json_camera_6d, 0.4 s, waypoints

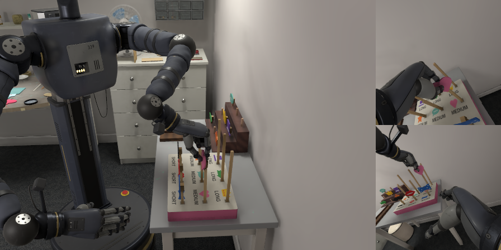R -224 235 844, 30 2 95, 95 5 -30, 96, tips 15 -12 123, 21 106 124, 4 106 125, -13 107 122, -28 104 102. L 45 97 906, 26 87 43, -96 27 4, 0, tips 16 -39 124, 17 -54 126, 7 -45 63, -10 -43 56, -22 -42 51. Base. Camera 719, -1 -89 -46
{"right": {"position": [-0.224, 0.235, 0.844], "rotation": [0.057, -0.998, 0.004, 0.952, 0.053, -0.302], "gripper": 0.096, "thumb": [0.015, -0.012, 0.123], "index": [0.021, 0.106, 0.124], "middle": [0.004, 0.106, 0.125], "ring": [-0.013, 0.107, 0.122], "little": [-0.028, 0.104, 0.102]}, "left": {"position": [0.045, 0.097, 0.906], "rotation": [0.081, 0.424, -0.902, -0.963, 0.266, 0.038], "gripper": 0.000, "thumb": [0.016, -0.039, 0.124], "index": [0.017, -0.054, 0.126], "middle": [0.007, -0.045, 0.063], "ring": [-0.010, -0.043, 0.056], "little": [-0.022, -0.042, 0.051]}, "base": [0.000, 0.000, 0.000]}

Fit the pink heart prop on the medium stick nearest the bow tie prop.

{"right": {"position": [-0.224, 0.235, 0.844], "rotation": [0.057, -0.998, 0.005, 0.952, 0.053, -0.302], "gripper": 0.096, "thumb": [0.015, -0.012, 0.123], "index": [0.021, 0.106, 0.124], "middle": [0.004, 0.106, 0.125], "ring": [-0.013, 0.107, 0.122], "little": [-0.028, 0.104, 0.102]}, "left": {"position": [0.046, 0.098, 0.908], "rotation": [0.066, 0.404, -0.912, -0.955, 0.290, 0.060], "gripper": 0.000, "thumb": [0.017, -0.046, 0.122], "index": [0.018, -0.047, 0.123], "middle": [0.007, -0.045, 0.063], "ring": [-0.010, -0.043, 0.056], "little": [-0.022, -0.042, 0.050]}, "base": [0.000, 0.000, 0.000]}
